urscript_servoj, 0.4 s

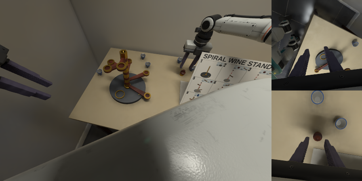R joints 94 72 -109 77 95 -76 -140, 452 -530 82, -1 1 -100, -59 -81 0, 49. L joints 84 54 -65 107 104 -96 -37, 430 193 259, -1 -29 -96, 100 -4 0, 47. Torso joints 389. Base. Head -23 57. Camera 134 -28 544, 50 -21 -84, -39 -92 0
servoj([1.6387, 1.2630, -1.9022, 1.3441, 1.6599, -1.3208, -2.4413]) # right
rq_move(158) # right
servoj([1.4700, 0.9441, -1.1400, 1.8697, 1.8066, -1.6842, -0.6411]) # left
rq_move(162) # left
set_torso([0.389])
set_base([0.000, 0.000, 0.0000])
set_head([-0.3996, 1.0000])

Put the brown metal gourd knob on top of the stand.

servoj([1.6124, 1.2614, -1.9070, 1.3397, 1.6489, -1.2863, -2.4499]) # right
set_base([0.000, 0.000, 0.0001])
